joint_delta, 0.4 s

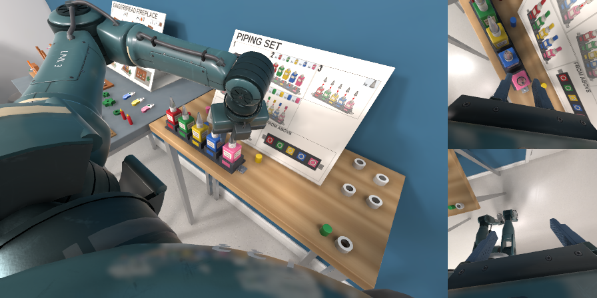R joints 119 80 -82 127 -63 115 -127, 287 -326 242, 0 0 -100, 0 -100 0, 110. L joints 108 60 -106 134 76 -98 123, 377 279 106, 25 33 -91, 78 -62 -1, 42. Torso joints 363. Base. Camera 90 54 432, 52 47 -72, 67 -75 0

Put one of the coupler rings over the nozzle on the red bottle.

L532424568418624469510500 B500500500
